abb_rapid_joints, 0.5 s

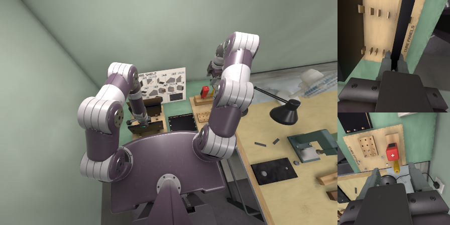R joints 25 49 14 73 0 42 -115, 508 -397 1139, 1 0 -100, 100 0 1, 66. L joints -20 48 39 103 0 -10 -70, 315 95 979, 0 0 -100, -100 0 0, 16. Torso joints 972. Base. Camera 4 -13 1825, 41 -7 -91, -18 -98 0
T_ROB_R: MoveAbsJ [25.1,49.2,14.4,73.3,0.2,42.4,-115.2], vmax, fine, tool0;
T_ROB_R: g_MoveTo 66.2;
T_ROB_L: MoveAbsJ [-20.3,47.9,38.8,102.7,0.2,-9.7,-70.1], vmax, fine, tool0;
T_ROB_L: g_MoveTo 15.7;
Set_torso [971.6];
Set_base [0.0,0.0,0.0];

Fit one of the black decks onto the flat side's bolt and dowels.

T_ROB_R: MoveAbsJ [25.1,48.8,16.6,71.7,0.2,42.3,-115.2], vmax, fine, tool0;
T_ROB_L: MoveAbsJ [-20.3,24.4,33.9,118.3,-0.4,3.0,-69.3], vmax, fine, tool0;
T_ROB_L: g_MoveTo 0.0;
Set_torso [976.1];
Set_base [0.2,0.1,0.0];
